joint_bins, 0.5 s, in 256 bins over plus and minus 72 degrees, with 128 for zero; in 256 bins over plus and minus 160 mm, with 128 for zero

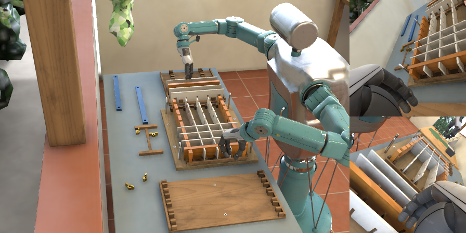R joints 92 73 -75 87 123 -85 -78, 480 -382 886, 0 0 -100, 0 100 0, 19, tips 15 30 124, 23 64 126, 6 64 125. L joints 143 84 -116 112 113 -66 -24, 469 348 968, 0 0 -100, -64 77 0, 16, tips 15 -31 124, 23 -62 126, 6 -62 126. Torso joints 186. Base. Camera 885 1473 1933, -15 -81 -56, -99 17 2

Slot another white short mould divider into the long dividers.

123 127 123 126 128 136 122 17 128 133 128 128 121 127 128 122 128 128 128 128 128 128 128 128 42 128 128 128 128 128 128 128 128 128 129 128 128 128
